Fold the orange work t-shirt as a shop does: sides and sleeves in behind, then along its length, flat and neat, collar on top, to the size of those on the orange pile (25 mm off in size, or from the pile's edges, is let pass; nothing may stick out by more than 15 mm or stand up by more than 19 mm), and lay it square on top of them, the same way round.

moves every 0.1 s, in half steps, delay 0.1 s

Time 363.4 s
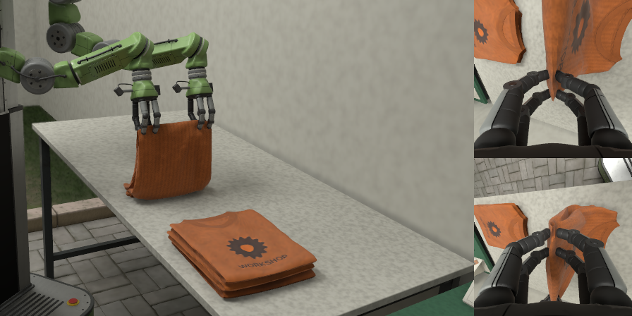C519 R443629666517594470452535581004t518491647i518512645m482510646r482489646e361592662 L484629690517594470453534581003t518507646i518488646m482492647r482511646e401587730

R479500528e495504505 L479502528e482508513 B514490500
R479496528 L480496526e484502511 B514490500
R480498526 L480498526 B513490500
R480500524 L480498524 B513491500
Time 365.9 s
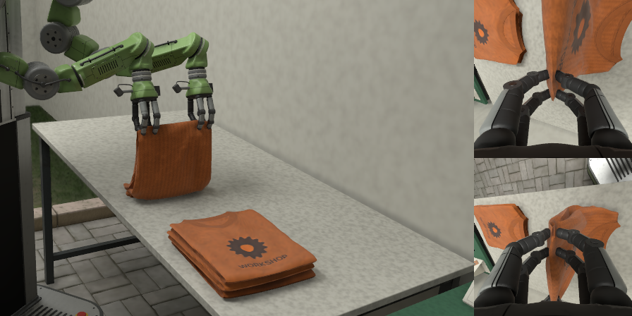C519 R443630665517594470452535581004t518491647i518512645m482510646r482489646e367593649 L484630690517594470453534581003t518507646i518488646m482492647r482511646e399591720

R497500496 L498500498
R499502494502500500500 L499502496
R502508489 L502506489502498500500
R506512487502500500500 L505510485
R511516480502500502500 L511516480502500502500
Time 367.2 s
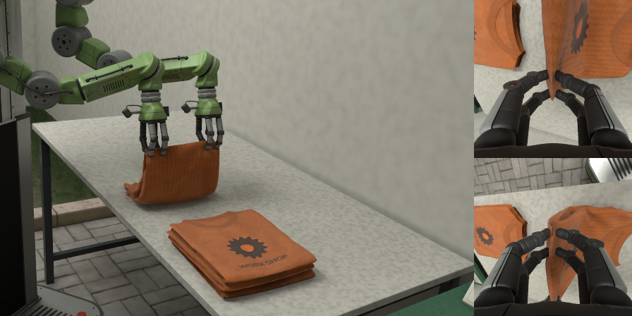C519 R452644651513597477451526583004t518491647i518512645m482510646r482489646e371599643 L493644676513597478451526583003t518507646i518488646m482492647r482511646e412591711

R518540464507500503500 L520538464506500501500
R520540464507500503500 L520538464506500501500
R520538464507500503500 L518538464505500503500
R518538464 L518538464505500503500
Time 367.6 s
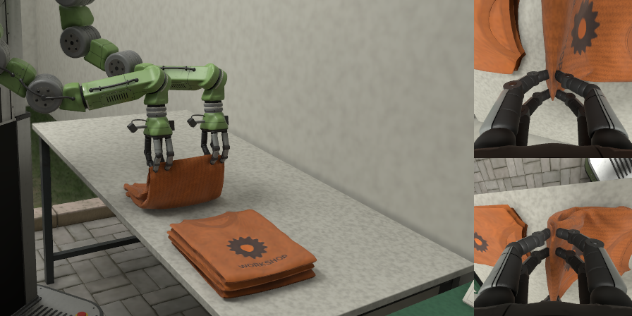C519 R456652645511598482450521584005t518491647i518512645m482511646r482489646e374600640 L497652669511598482451521584003t518507646i518488646m482492646r482511646e417590707

R518540464504500501500 L518538464504500501500
R518536464506500501500 L518536464504500501500
R516532467504500501500 L518532466504500501500
R515528469502500502500 L515526471504500501500
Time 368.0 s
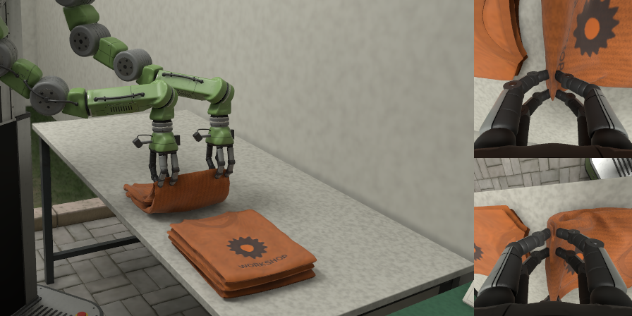C519 R461661637509599486450517585005t518491647i518512646m482511646r482489646e379600637 L502662661508599486450517585003t518507646i518489646m482492646r482511646e428585699

R513524473502500502500 L512522476
R508518478 L509518480502500500500
R505514485502502500500 L505512485
R502508489 L502506489
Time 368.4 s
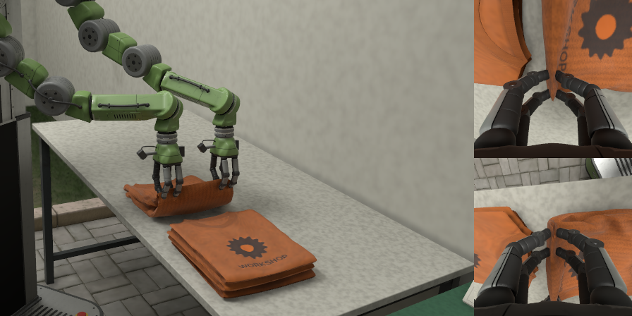C519 R464667632507599487450515585005t518491647i518512646m482511646r482489646e382599635 L505667656507599488450514586003t518507646i518489646m482492646r482511646e434580695

R501504494 L499502494
hold
R498498500 L496498501
R498498500
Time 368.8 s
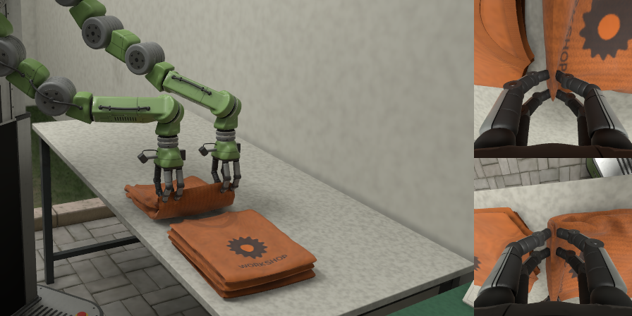C519 R464668630507599488450514586005t518491647i518512646m482511646r482489646e382599635 L506668654507599488450514586003t518507646i518489646m482492646r482511646e435579694

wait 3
R498498500 L496496503
hold
hold
R498498500
hold
R498498500
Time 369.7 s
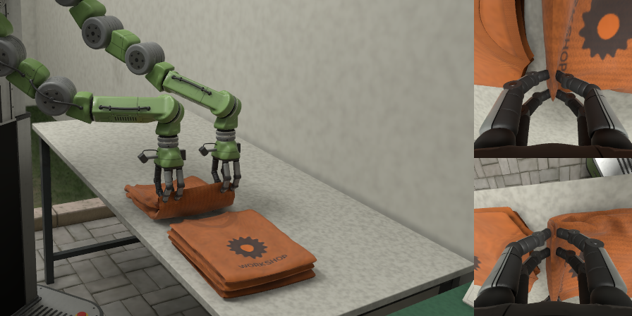C519 R465668631507599488450514586005t518491647i518512646m482511646r482489646e383599635 L506668655508599488450514586003t518507646i518489646m482492646r482511646e435579694

hold
B502498500
B508494500
B518487500
R501500494502500500500 B527479500
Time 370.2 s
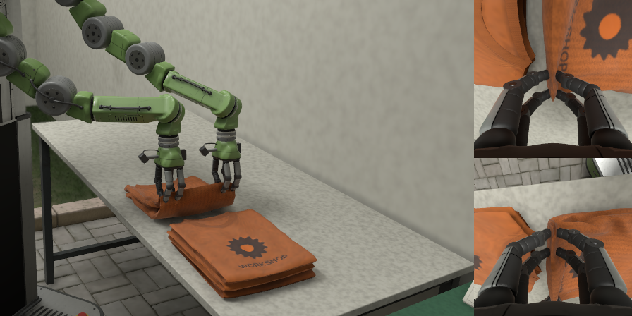C519 R465667629507599487450515585005t518491647i518512646m482511646r482489646e383599633 L507667653508599487450515585003t518507646i518489646m482492646r482511646e436579693

L503502491502500502500 B535473500
R502504489 B541468499
B546465499
B548463499
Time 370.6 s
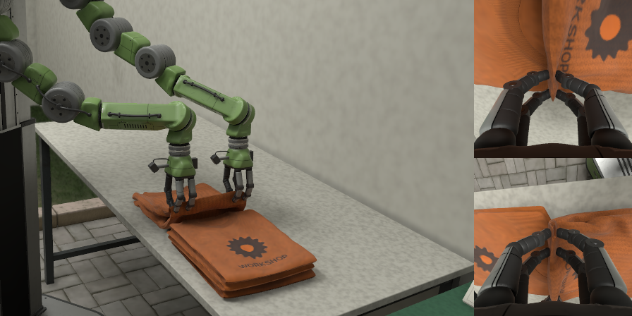C519 R477668609507599488450514586005t518491647i518512646m482511646r482489646e396599613 L518668633507599488450514586003t518507646i518489646m482492646r482511646e448578672

B548463500
B546464500
B543466500
B538471499
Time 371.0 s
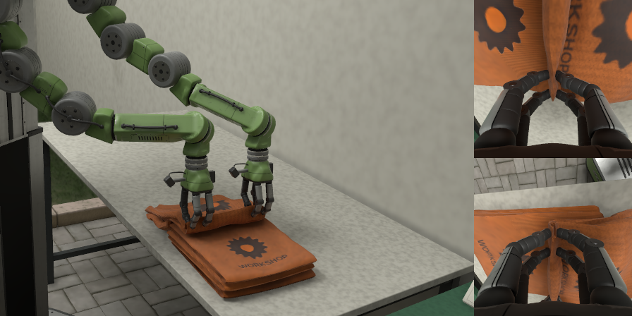C519 R490668587507599488450514586005t518491647i518512646m482511646r482489646e407599591 L531668611507599488450514586003t518507646i518489646m482492646r482511646e460579651

B532476499
B523482500
B514489500
hold
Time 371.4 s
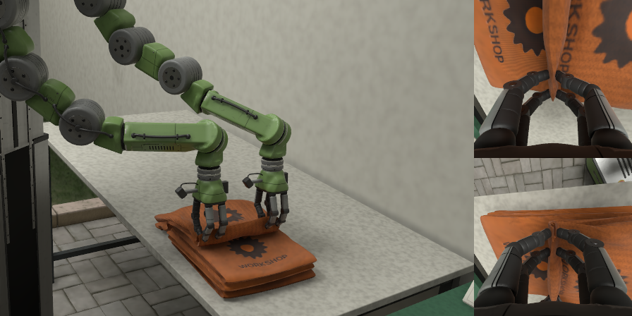C519 R496668575507599489450513586005t518491647i518512646m482511646r482489646e414599580 L538668599507599489450513586003t518507646i518489646m482492646r482511646e467579639

hold
hold
hold
hold
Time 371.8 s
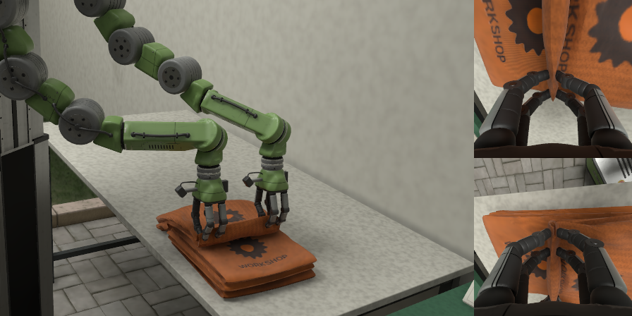C519 R496667577508599488450514586005t518491647i518512646m482511646r482489646e414599580 L537667601507599488451514586003t518507646i518489646m482492646r482511646e467579639

hold
hold
hold
hold
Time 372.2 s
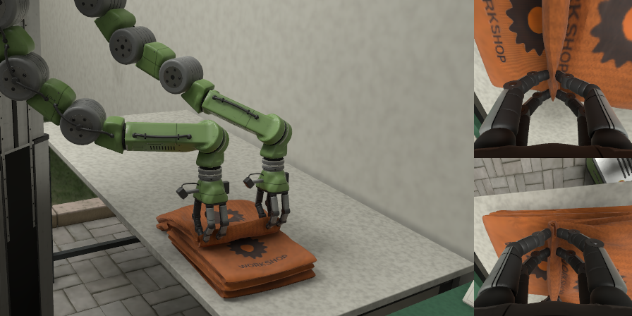C519 R496668575507599488450514586005t518491647i518512646m482511646r482489646e414599580 L538668599507599488451514586003t518507646i518489646m482492646r482511646e467579639

hold
hold
hold
hold
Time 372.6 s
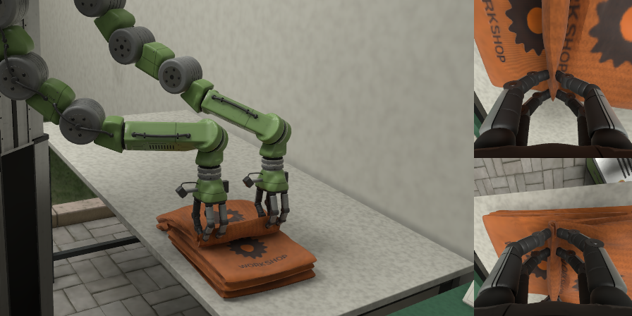C519 R496668576507599488450514586005t518491647i518512646m482511646r482489646e414599580 L537667600507599488451514586003t518507646i518489646m482492646r482511646e467579639

hold
hold
hold
hold
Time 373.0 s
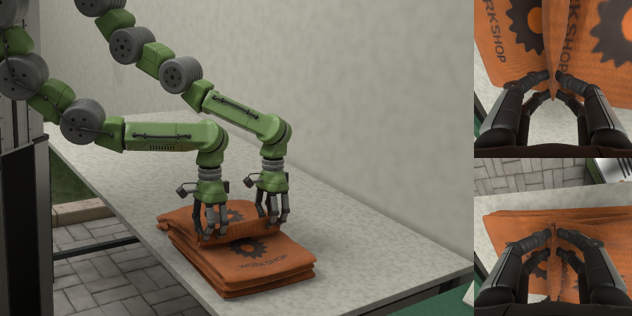C519 R496668576507599488450514586005t518491647i518512646m482511646r482489646e414599580 L537668600507599488451514586003t518507646i518489646m482492646r482511646e467579639

hold
hold
hold
hold
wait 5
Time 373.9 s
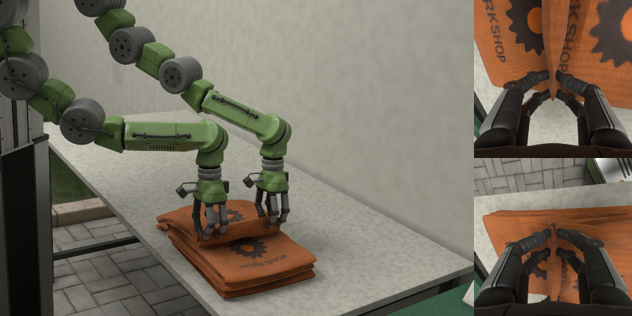C519 R496668576507599488450514586005t518491647i518512646m482511646r482489646e414599580 L537668600507599488451514586003t518507646i518489646m482492646r482511646e467579639

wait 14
L494498503
R496498503 B501499500
R495498505 L493498507 B503498499
R493498507 L492496510 B504498499
R492500510 L490498512 B505498499
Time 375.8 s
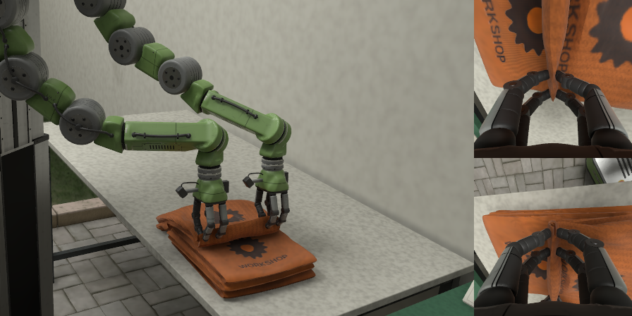C519 R496667576507599488450514586005t518491647i518512646m482511646r482489646e414599579 L537667600507599488451514586003t518507646i518489646m482492646r482511646e467580639

R490500514 L490498512 B505497499
R489498516 L487498517 B507496499
R489498516500498500500 L485498519500498500500 B508495498
R487498519 L486498521 B509494498
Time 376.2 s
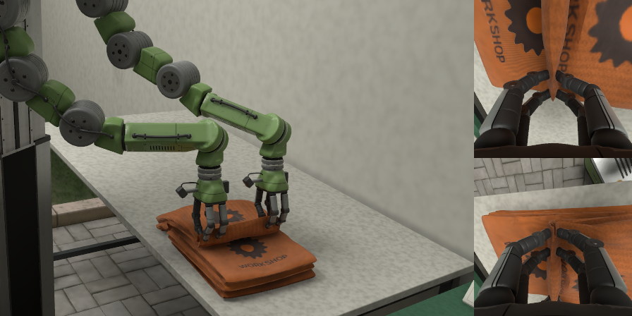C519 R496667576507599488451514586005t518491647i518512646m482511646r482489646e414600578 L537667600507599488451514586003t518507646i518489646m482492646r482511646e465584639

R486500521 L486500523 B509494498
R484498523 L484498525 B511494498
R484498525 L481498528 B512493497
R483500528 L481498530500498500500 B512492497
